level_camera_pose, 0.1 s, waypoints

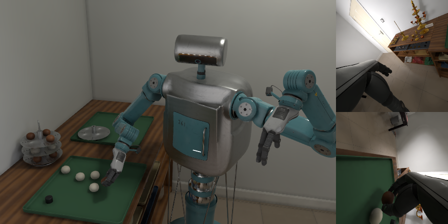R -244 769 1088, -58 81 -8, 13 0 -99, 33, tips 15 22 124, 21 71 126, 4 70 125. L 307 439 778, 0 100 0, 65 0 76, 96, tips 15 12 123, 21 -106 124, 4 -106 125. Base. Camera 841, 1 38 92, 100 -2 0
R439692522442581492513500401033t500500500i500500500m500500500 L577610445500600500565500576096t500500500i500500500m500500500 B500500500

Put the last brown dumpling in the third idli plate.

R440692519466594501496500400019t500504499i500497499m500499500
